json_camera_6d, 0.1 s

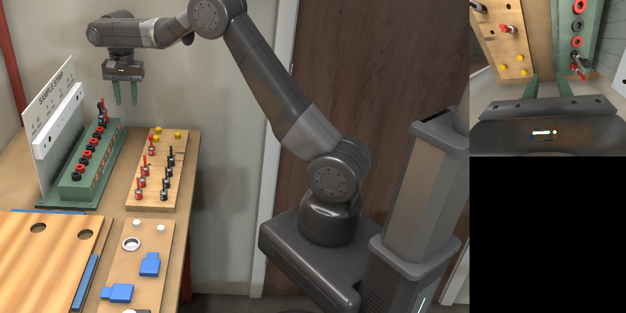R -321 -166 1317, -5 83 56, -100 -4 -2, 36. Camera 1615, 5 -82 -56
{"arm": {"position": [-0.321, -0.166, 1.317], "rotation": [-0.011, 0.562, -0.827, -0.999, -0.044, -0.017], "gripper": 0.036}}

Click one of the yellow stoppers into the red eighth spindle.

{"arm": {"position": [-0.283, -0.148, 1.345], "rotation": [-0.011, 0.562, -0.827, -0.999, -0.043, -0.016], "gripper": 0.036}}
